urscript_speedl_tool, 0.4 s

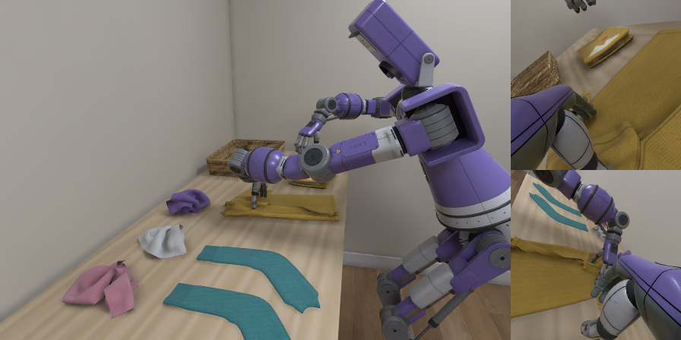R 213 370 1365, -7 100 -6, -77 -9 -63, 37, tips 15 21 125, 21 72 126, 4 73 126, -13 73 121. L -1 513 1221, 3 100 6, -40 7 -91, 91, tips 19 6 124, 21 -99 125, 4 -99 125, -13 -99 122. Base. Camera 1333, -1 30 95, 100 3 0

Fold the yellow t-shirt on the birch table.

speedl(in_tool([0.000, 0.000, 0.000, 0.00, 0.00, 0.00]), a=5) # right
rq_move(157) # right
set_thumb([0.000, 0.000, 0.000]) # right
set_index([0.000, 0.000, 0.000]) # right
set_middle([0.000, 0.000, 0.000]) # right
set_ring([0.000, 0.000, 0.000]) # right
speedl(in_tool([0.000, -0.006, 0.001, -0.01, 0.00, 0.00]), a=5) # left
rq_move(24) # left
set_thumb([-0.007, -0.003, 0.002]) # left
set_index([0.000, 0.000, 0.000]) # left
set_middle([0.000, 0.000, 0.000]) # left
set_ring([0.000, 0.000, 0.000]) # left
set_base([0.000, 0.000, 0.000])
